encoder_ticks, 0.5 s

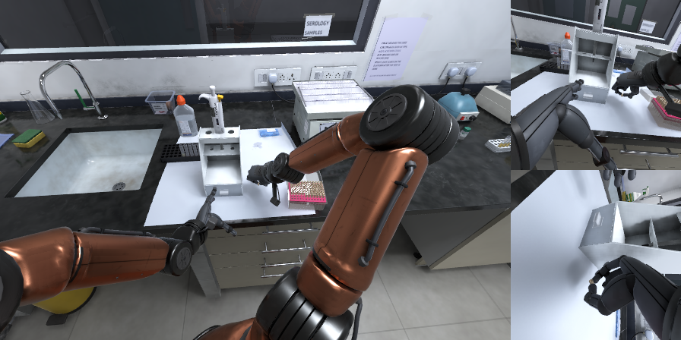R joints 96 23 53 128 -4 -11 -82, 361 -473 27, 13 -39 -91, 96 28 2, 0, tips 15 31 90, 16 47 92, 5 37 56, -9 35 50. L joints -33 55 11 117 -23 -35 53, 325 -296 81, -34 -78 -53, -92 40 0, 81, tips -3 22 95, 23 -124 78, 3 -129 86, -14 -117 87. Torso joints 81. Camera 33 -63 613, 46 -54 -70, -76 -65 0
3142,2315,2649,3500,2001,1924,1111,0,15,31,90,16,47,92,5,37,56,-9,35,50,1675,2676,2178,3384,1791,1652,2654,81,-3,22,95,23,-124,78,3,-129,86,-14,-117,87,81

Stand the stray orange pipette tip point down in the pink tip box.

3189,2303,2691,3498,1985,1947,1126,0,15,34,89,16,44,90,5,37,57,-9,35,50,1675,2676,2178,3384,1791,1652,2654,81,-3,23,95,23,-123,78,3,-128,87,-14,-117,86,81
